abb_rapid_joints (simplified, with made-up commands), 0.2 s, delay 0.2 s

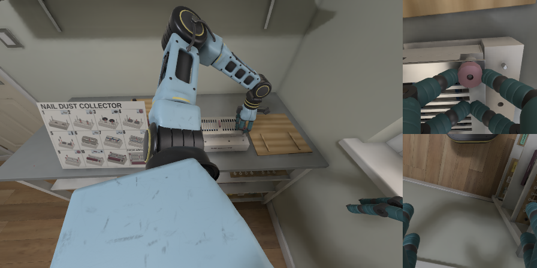R joints 108 22 -87 99 108 -97 -11, 411 -21 275, 0 0 -100, 0 100 0, 112, tips 19 -66 131, 19 66 131, -19 66 131, -19 -66 131. L joints -25 121 -3 103 114 -61 83, 399 452 102, -8 3 -100, -34 -94 0, 20, tips 19 18 130, 19 -18 131, -19 -6 127, -19 7 127. Torso joints 700. Base. Head 72 49. Camera 78 77 578, 20 63 -75, 95 -30 0
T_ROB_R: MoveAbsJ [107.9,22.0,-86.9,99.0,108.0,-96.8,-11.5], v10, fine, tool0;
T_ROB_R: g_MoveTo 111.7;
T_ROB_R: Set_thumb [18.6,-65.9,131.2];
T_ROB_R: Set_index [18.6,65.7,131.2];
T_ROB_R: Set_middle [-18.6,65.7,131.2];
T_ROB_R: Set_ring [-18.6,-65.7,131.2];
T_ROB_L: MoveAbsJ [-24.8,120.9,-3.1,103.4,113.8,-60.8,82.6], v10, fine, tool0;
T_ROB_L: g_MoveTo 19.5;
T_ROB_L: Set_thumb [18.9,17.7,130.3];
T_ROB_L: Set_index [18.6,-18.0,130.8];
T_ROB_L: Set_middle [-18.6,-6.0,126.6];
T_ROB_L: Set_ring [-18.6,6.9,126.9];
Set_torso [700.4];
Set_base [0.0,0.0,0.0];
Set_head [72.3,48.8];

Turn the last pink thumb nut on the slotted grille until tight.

T_ROB_L: MoveAbsJ [-24.7,120.2,-2.6,103.4,112.5,-61.4,76.2], v20, fine, tool0;
T_ROB_L: g_MoveTo 5.6;
T_ROB_L: Set_thumb [18.9,13.2,129.3];
T_ROB_L: Set_index [18.6,-12.3,129.0];
T_ROB_L: Set_middle [-18.6,-12.2,129.3];
T_ROB_L: Set_ring [-18.6,13.2,129.7];
Set_base [-0.1,-0.1,0.0];
